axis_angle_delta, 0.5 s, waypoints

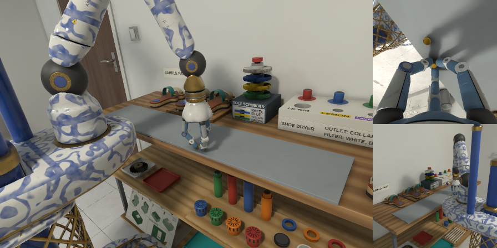R 311 -234 27, 0 0 -100, 50 -87 0, 10, tips 0 -13 147, 10 6 145, -13 8 146. Base. Camera -159 -640 370, 66 64 -40, 66 -74 -10

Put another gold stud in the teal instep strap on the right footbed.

position: 0.9 3.2 7.3; rotation: -0.01 -0.02 1.00 7.8; gripper: 0.0; thumb: 0.0 0.3 -0.1; index: -0.1 -0.1 0.0; middle: 0.3 -0.4 -0.2
